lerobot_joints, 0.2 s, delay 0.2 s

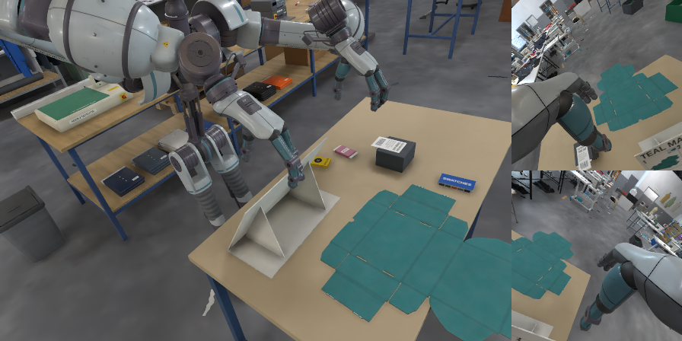R joints -18 134 25 120 83 -42 66, 637 -272 1258, 0 0 -100, 100 0 0, 119, tips 21 -14 152, 30 130 154, 6 130 155. L joints 75 45 -50 124 54 -104 61, 607 149 1210, -7 1 -100, -100 -1 7, 100, tips 21 2 153, 30 -118 155, 6 -119 154. Torso joints 556. Base. Camera 1049 -662 1673, -61 52 -60, 73 67 -17
{"right_j1.pos": -17.9, "right_j2.pos": 134.1, "right_j3.pos": 24.7, "right_j4.pos": 119.6, "right_j5.pos": 82.7, "right_j6.pos": -41.5, "right_j7.pos": 66.5, "right_grip.pos": 100, "right_thumb_x.pos": 21.3, "right_thumb_y.pos": -13.6, "right_thumb_z.pos": 151.9, "right_index_x.pos": 30.0, "right_index_y.pos": 129.6, "right_index_z.pos": 153.6, "right_middle_x.pos": 5.7, "right_middle_y.pos": 130.3, "right_middle_z.pos": 154.5, "left_j1.pos": 75.1, "left_j2.pos": 44.9, "left_j3.pos": -50.4, "left_j4.pos": 123.7, "left_j5.pos": 54.0, "left_j6.pos": -104.0, "left_j7.pos": 60.6, "left_grip.pos": 84, "left_thumb_x.pos": 21.4, "left_thumb_y.pos": 1.9, "left_thumb_z.pos": 153.4, "left_index_x.pos": 29.7, "left_index_y.pos": -117.9, "left_index_z.pos": 154.6, "left_middle_x.pos": 5.9, "left_middle_y.pos": -118.9, "left_middle_z.pos": 154.4, "t1.pos": 556.1, "forward.pos": 0.0, "left.pos": 0.0, "turn_left.pos": 0.0}

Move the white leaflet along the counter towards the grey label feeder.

{"right_j1.pos": -17.6, "right_j2.pos": 134.0, "right_j3.pos": 24.7, "right_j4.pos": 119.7, "right_j5.pos": 82.7, "right_j6.pos": -41.5, "right_j7.pos": 66.5, "right_grip.pos": 100, "right_thumb_x.pos": 21.2, "right_thumb_y.pos": -13.5, "right_thumb_z.pos": 151.9, "right_index_x.pos": 30.0, "right_index_y.pos": 129.5, "right_index_z.pos": 153.6, "right_middle_x.pos": 5.7, "right_middle_y.pos": 130.2, "right_middle_z.pos": 154.5, "left_j1.pos": 82.3, "left_j2.pos": 39.4, "left_j3.pos": -64.2, "left_j4.pos": 125.4, "left_j5.pos": 55.6, "left_j6.pos": -103.4, "left_j7.pos": 74.5, "left_grip.pos": 69, "left_thumb_x.pos": 21.5, "left_thumb_y.pos": -7.5, "left_thumb_z.pos": 153.4, "left_index_x.pos": 29.7, "left_index_y.pos": -107.8, "left_index_z.pos": 154.5, "left_middle_x.pos": 6.0, "left_middle_y.pos": -108.1, "left_middle_z.pos": 154.4, "t1.pos": 555.3, "forward.pos": 0.1, "left.pos": 0.0, "turn_left.pos": 0.0}
